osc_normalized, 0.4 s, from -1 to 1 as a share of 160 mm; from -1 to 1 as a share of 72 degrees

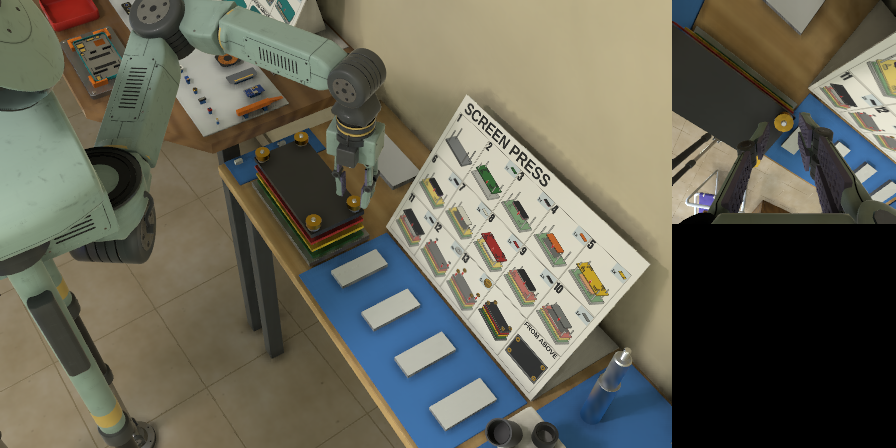R 628 -52 130, -1 0 -100, 61 -79 0, 36. Camera 154 -799 1099, 32 55 -77, 86 -51 -1

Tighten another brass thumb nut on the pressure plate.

[0.002, 0.000, -0.128, 0.003, 0.000, 0.601, 0.39]
